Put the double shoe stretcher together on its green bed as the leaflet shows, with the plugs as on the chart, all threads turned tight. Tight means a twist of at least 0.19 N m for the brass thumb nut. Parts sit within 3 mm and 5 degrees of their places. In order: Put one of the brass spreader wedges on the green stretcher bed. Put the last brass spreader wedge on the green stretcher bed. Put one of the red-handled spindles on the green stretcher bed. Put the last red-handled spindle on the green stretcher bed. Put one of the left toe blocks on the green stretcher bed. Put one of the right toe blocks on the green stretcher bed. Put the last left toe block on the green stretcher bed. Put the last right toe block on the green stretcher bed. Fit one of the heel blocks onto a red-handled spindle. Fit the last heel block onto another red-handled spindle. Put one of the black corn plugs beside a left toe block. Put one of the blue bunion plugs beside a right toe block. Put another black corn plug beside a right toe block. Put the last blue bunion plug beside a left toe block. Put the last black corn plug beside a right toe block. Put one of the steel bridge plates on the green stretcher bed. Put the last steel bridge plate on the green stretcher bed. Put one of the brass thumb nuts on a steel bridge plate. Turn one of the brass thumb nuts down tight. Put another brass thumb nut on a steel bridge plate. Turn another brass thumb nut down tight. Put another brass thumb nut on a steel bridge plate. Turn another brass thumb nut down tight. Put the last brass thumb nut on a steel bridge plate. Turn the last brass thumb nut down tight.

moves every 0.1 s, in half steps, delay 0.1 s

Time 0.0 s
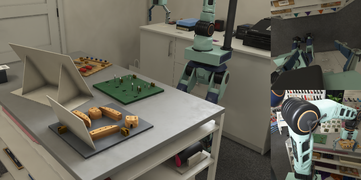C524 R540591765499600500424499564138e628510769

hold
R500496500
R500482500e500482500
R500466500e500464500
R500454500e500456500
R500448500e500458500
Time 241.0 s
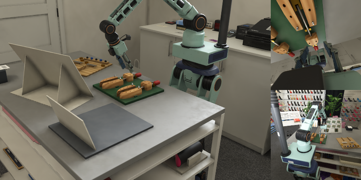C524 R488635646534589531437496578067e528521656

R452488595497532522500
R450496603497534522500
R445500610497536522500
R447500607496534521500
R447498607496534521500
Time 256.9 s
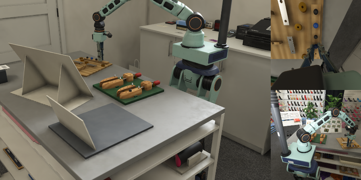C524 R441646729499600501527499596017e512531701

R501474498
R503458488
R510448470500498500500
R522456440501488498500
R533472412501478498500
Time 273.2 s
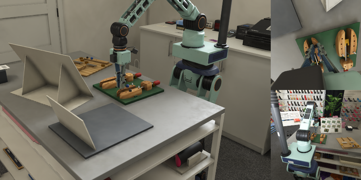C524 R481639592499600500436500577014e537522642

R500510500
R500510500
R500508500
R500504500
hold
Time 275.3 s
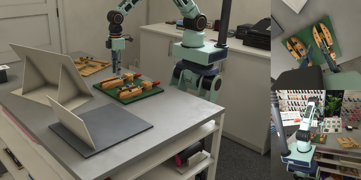C524 R474629618499600500453500588031e539511655

R468494615500526500500
R469494618501526498500
R468494615501528498500
R469496614502528501500
R468496615502526501500
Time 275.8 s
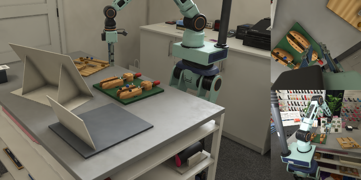C524 R464627653499600500480500598031e536507668

R468494615500526500500
R467494617501528498500
R468494615501528498500
R469494614500526500500
R471496607502524501500
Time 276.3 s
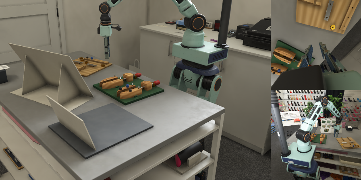C524 R455625685500600500506500600031e531509679

R474496595502522501500
R475496582502520501500
R482496567500516500500
R487498549500512500500
R491500532502508501500
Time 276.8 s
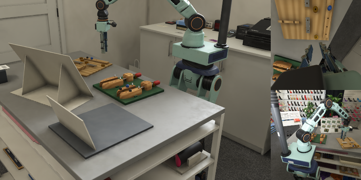C524 R449624708500600500524500597031e525513688

R494500517502504501500
R497498508
hold
hold
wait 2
B500496500
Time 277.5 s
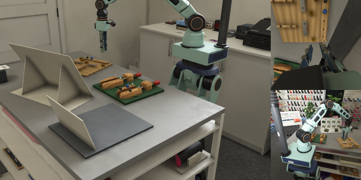C524 R448624712500600501527500596031e524514690

B500490500
B500483500
B501477500
B501473501
B501469501
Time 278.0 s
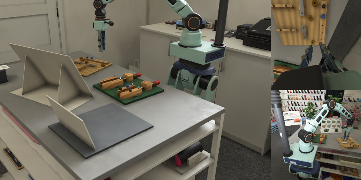C524 R445624716500600501527499596031e520514695

B500467500
B500466500
B500466500
B501468501
B501471501
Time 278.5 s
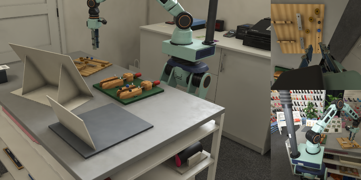C524 R432624730500600501526499596031e508514708

B501476500
B500481500
B500487500
B500493500
hold
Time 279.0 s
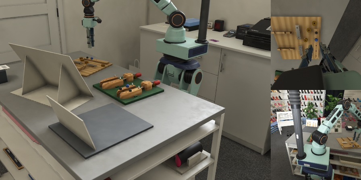C524 R423624738500600500526500596031e499514717

hold
hold
hold
R500502500
R500512500
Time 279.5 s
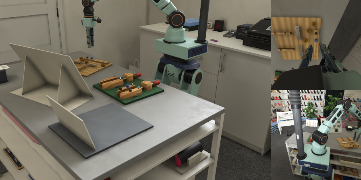C524 R423624739500600501526499596031e499514717

R502524501
R501538503
R499544502498502499500
R500536500
R500522500
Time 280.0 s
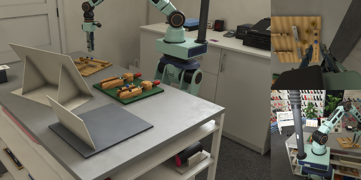C524 R423632739500600500527500596031e496517718

hold
R500504500
hold
hold
hold
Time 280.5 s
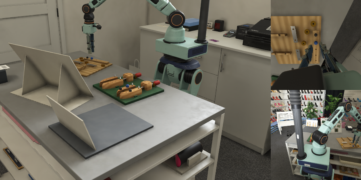C524 R423635739500600500527500596031e495519718

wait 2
R500508500
R501518498501498503500
R501528498
R500532500
R502536501
R502532501
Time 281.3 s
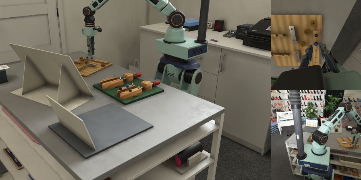C524 R423640739499600500526500596031e494521718

R500524500
R500516500
R500508500
hold
hold
